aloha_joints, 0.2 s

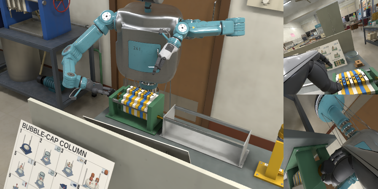R joints 52 39 -49 80 128 -81 159, 486 -88 99, 25 97 1, -85 23 -47, 46, tips 16 16 124, 21 77 125, 3 77 125. L joints 135 58 -110 129 67 -56 91, 504 154 289, 17 -37 -91, -98 -4 -17, 42, tips 15 -8 124, 15 -85 126, 6 -43 74. Torso joints 252. Base. Camera 1773 429 961, -82 -22 -53, -27 96 2
[2.361, 1.019, -1.919, 2.258, 1.167, -0.970, 1.581, 0.43, 0.015, -0.008, 0.124, 0.015, -0.085, 0.126, 0.006, -0.043, 0.074, 0.913, 0.672, -0.858, 1.403, 2.234, -1.405, 2.779, 0.48, 0.016, 0.016, 0.124, 0.021, 0.077, 0.125, 0.003, 0.077, 0.125, 0.252, 0.000, 0.000, 0.000]

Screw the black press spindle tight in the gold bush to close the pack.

[2.360, 1.019, -1.920, 2.258, 1.166, -0.969, 1.581, 0.43, 0.016, -0.007, 0.124, 0.015, -0.085, 0.126, 0.006, -0.044, 0.073, 0.915, 0.675, -0.860, 1.410, 2.228, -1.401, 2.782, 0.50, 0.016, 0.014, 0.124, 0.021, 0.078, 0.125, 0.003, 0.078, 0.125, 0.252, 0.000, 0.000, 0.000]
